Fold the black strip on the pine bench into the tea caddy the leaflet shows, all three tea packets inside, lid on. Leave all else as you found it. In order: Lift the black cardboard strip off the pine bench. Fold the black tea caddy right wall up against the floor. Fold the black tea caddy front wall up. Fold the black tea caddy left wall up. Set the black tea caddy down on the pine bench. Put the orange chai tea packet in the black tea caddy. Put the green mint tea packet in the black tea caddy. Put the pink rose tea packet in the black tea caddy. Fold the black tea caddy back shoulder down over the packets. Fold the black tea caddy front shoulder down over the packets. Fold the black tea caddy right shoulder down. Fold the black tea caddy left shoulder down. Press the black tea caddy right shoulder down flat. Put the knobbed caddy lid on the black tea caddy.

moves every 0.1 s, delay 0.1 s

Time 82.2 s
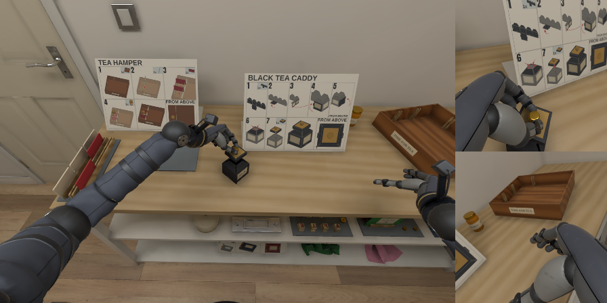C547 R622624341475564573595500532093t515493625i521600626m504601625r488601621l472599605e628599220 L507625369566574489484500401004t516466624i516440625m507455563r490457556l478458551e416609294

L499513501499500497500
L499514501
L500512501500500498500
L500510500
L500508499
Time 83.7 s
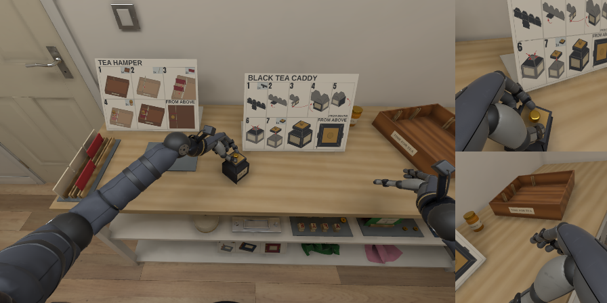C547 R622624341475564573595500532093t515493625i521600626m504601625r488601621l472599605e628599220 L507634370569571489484500401015t515474624i515432625m507456566r490459559l478460553e417612291

L499499500m499500506r500500504l500500503
L498497500r500500502l500500502
L497494501m500498503r500500502l500500502
L493488502m500499502r500500502
L487481502t500505500i500495500
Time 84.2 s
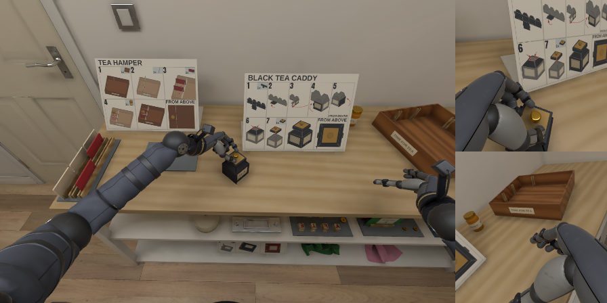C547 R622624341475564573595500532093t515493625i521600626m504601625r488601621l472599605e628599220 L506633370569571489484500401017t515476624i515431625m506457573r490459564l478460558e417611291

L482471503t500513500i500487500r500501501
L479463504t500514500i500486500l501501501
L476456505
L475454504e481477509
L479461504
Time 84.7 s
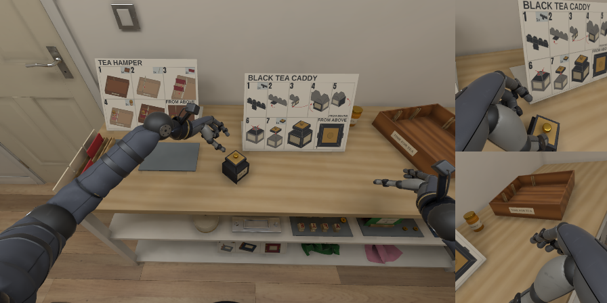C547 R622624341475564573595500532093t515493625i521600626m504601625r488601621l472599605e628599220 L496616371569571489484500401037t515489624i515417625m506456574r490460566l479461560e409604293

L486473502
L493486501
hold
hold
hold
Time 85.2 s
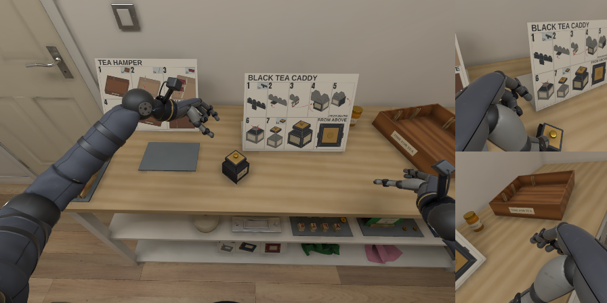C547 R622624341475564573595500532093t515493625i521600626m504601625r488601621l472599605e628599220 L490603372569571489484500401039t515491624i515416625m506456574r490460566l479461560e404598295

hold
hold
hold
hold
hold
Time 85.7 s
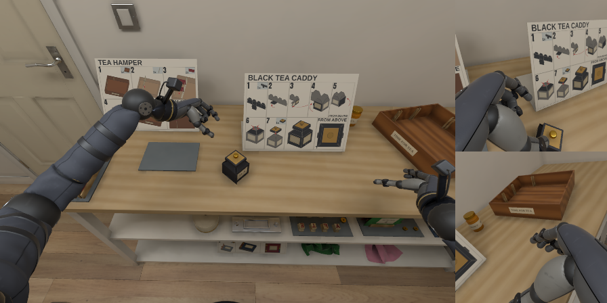C547 R622624341475564573595500532093t515493625i521600626m504601625r488601621l472599605e628599220 L490604372569571489484500401039t515491624i515416625m506456574r490460566l479461560e404598295

hold
hold
hold
hold
hold
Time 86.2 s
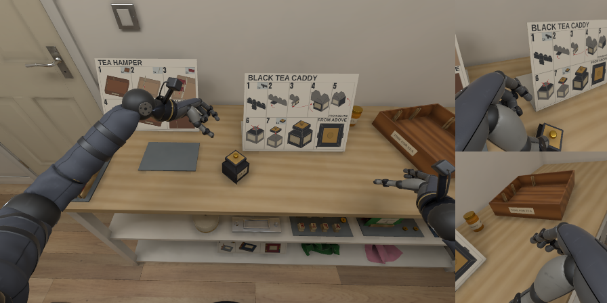C547 R622624341475564573595500532093t515493625i521600626m504601625r488601621l472599605e628599220 L490604372569571489484500401039t515491624i515416625m506456574r490460566l479461560e404598295

done
